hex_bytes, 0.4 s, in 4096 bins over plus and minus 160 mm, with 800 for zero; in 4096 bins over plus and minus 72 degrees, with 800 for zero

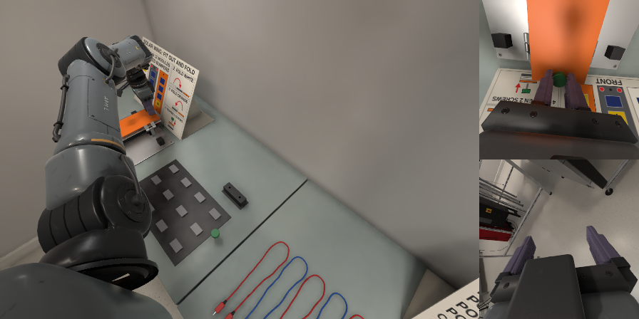R -465 512 -502, -68 59 -44, -13 49 86, 94. L -386 586 735, 0 100 0, -62 0 79, 24. Base. Head 72 52. Camera 1462, 0 78 62, 100 0 0

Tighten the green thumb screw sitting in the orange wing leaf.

8008008008008008000008018078017FF8029EFD8D800800800800800
